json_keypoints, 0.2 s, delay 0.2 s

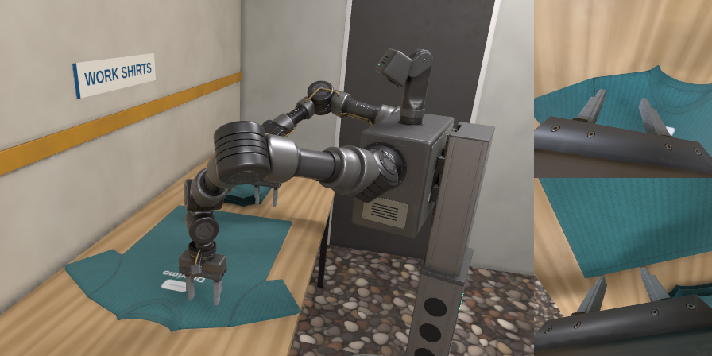R 566 -82 83, 0 0 -100, 96 28 0, 60. L 390 515 79, 0 0 -100, 96 28 0, 60. Base. Camera -197 1205 749, 48 -80 -35, -85 -52 3
{"right": {"points": [567.0, -81.8, 202.8, 528.0, -92.8, 82.9, 604.9, -70.6, 82.6]}, "left": {"points": [390.6, 514.8, 198.6, 428.5, 526.1, 78.4, 351.7, 503.5, 78.7]}, "base": [0.0, 0.0, 0.000]}

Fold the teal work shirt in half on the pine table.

{"right": {"points": [564.5, -81.4, 148.8, 526.6, -92.7, 28.7, 603.5, -70.5, 29.0]}, "left": {"points": [389.5, 513.7, 148.5, 427.9, 524.9, 28.5, 351.1, 502.4, 28.5]}}
